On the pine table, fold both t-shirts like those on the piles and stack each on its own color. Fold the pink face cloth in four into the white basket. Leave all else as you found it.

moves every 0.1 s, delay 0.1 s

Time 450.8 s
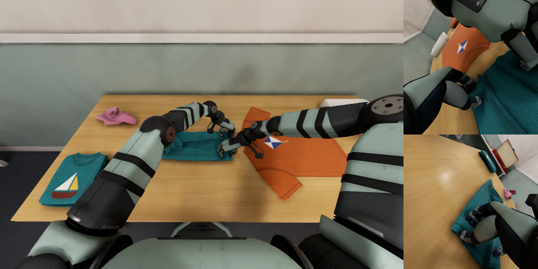C553 R534648329500600501400500501022t512521605i518556605m503555605r490554602e593550294 L535646360500600501400500497021t513478605i518445606m503444605r489446602e474575306 E500552

Rt500505500i500495500m500495500r500495500 Lt500495500i500507499m500505500r500505500
Rt500505500i500495500m500495500r500495500 L497504498t500495500i500507500m500506500r500505500
Rt500505500i500495500m500494500r500495500 Lt500494500i500507500m500505500r500505500
Rt500505500i500495500m500494500r500494500 Lt500494500i500506500m500505500r500506500
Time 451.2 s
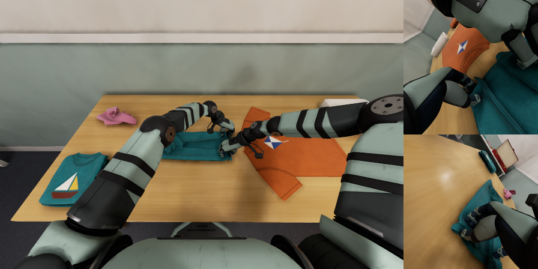C553 R534648329500600501400500501014t512525605i518552605m503551606r490549602e593550294 L535646360500600501400500497012t512475605i518450606m503450605r489451602e474575306 E500552

Rt500506500i500495500m500494500r500494500 Lt500493499i500508499m500505500r500506500
Rt500507500i500494500m500494500r500494500 L498504499t500493500i500508499m500505500r500506500
Rt501507499i500494499m500494499r500494500 Lt500492499i500506499m500505500r500506500
R501503499t501503499i500493499m500493499r500494499 Lt500497499i499502499m500506500r500505500
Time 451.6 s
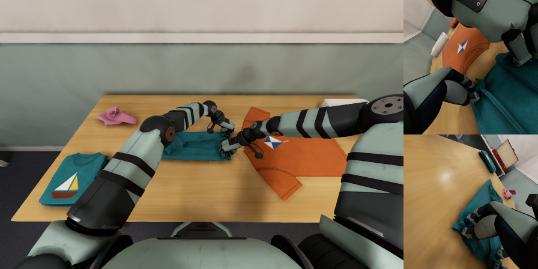C553 R534648329500600501400500501006t512527606i518547606m503545606r490542603e593550294 L535646360500600501400500497005t513472606i518455606m503454606r489459603e474575306 E500552

Ri500493499m500493499 L498504498m500506499
Lt500490498i499507498m500502499
Ri500493498m501498499r500499500 Lt501481495i499510497m500503498
Rt501509498i500496498m501497498 Lt502474491i499513495m500504497
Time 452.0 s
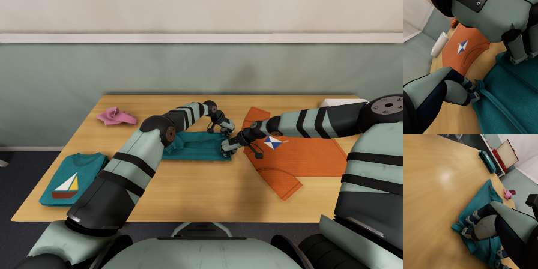C553 R534647329500600501400500501004t512525605i518543606m503541606r490538602e593550294 L535646360500600501400500497003t513472606i517457606m503456605r489461603e474575306 E500552

Rt502517495i499492497m501495497 Lt502473490i499515494m501505497
Rt502524491i498489495m501492496 Lm501505497
Rt503524491i498487495
hold
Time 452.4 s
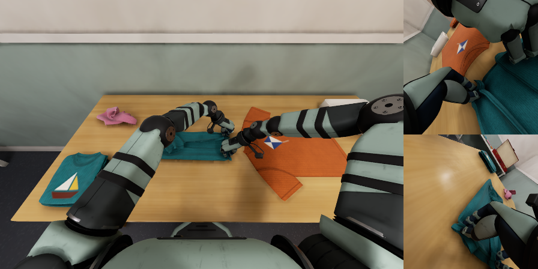C553 R534648329500600501400500501001t512528605i516543605m504541606r489538602e593550294 L535646360500600501400500497001t512470606i516457606m504457604r489461603e474575306 E500552

hold
R501504500t503523491
hold
hold
R502503499
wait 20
L499502499
R501500499 L499499499
